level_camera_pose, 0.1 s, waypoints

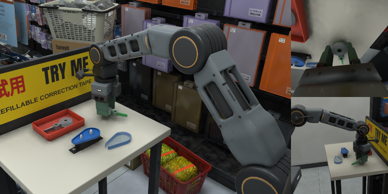R -112 464 839, 0 100 1, 30 -1 95, 41. Base. Camera 497, 2 45 89, 100 -4 0
R472616460500600501530499595041 B500500500

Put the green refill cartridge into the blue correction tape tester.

R471609456500600501531499595030
